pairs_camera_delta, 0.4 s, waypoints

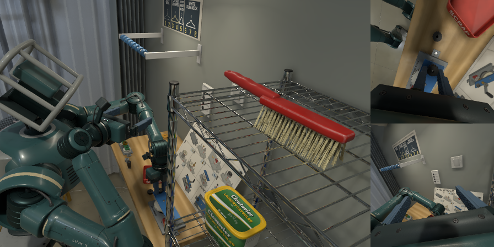R -159 -22 768, 47 -33 82, 88 27 -40, 110. L -107 283 1099, -5 89 46, 80 -24 55, 25. Base. Camera 850, 5 -88 -47

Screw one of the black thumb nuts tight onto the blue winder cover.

R: position x=+0 y=+0 z=+0 | L: position x=-1 y=-1 z=+2 rotation rx=+0.0 ry=+0.0 rz=+0.1 grip=+11 | base forward=+0 left=+0 turn_left=+0.0
